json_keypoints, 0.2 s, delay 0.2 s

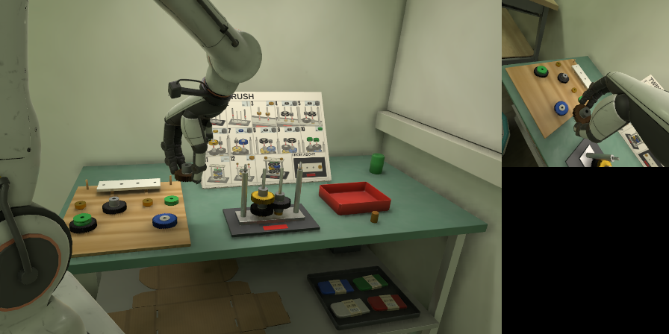R 471 221 154, 1 -1 -100, 10 100 0, 50, tips 21 31 177, 34 101 178, 9 102 178, -14 61 79, -31 59 72. Base. Camera 8 -399 459, 69 63 -36, 69 -72 5
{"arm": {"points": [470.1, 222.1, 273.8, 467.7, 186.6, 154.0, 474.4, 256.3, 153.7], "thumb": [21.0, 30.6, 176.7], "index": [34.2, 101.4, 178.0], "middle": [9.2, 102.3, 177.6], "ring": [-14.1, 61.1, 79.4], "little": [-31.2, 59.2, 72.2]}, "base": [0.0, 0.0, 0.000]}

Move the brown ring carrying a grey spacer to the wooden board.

{"arm": {"points": [396.1, 266.9, 228.7, 393.3, 239.7, 108.6, 399.6, 294.6, 108.8], "thumb": [21.6, 44.2, 174.5], "index": [33.4, 94.7, 176.9], "middle": [9.0, 95.2, 175.7], "ring": [-14.3, 61.5, 79.1], "little": [-30.5, 58.8, 72.2]}, "base": [0.1, 0.1, 0.000]}
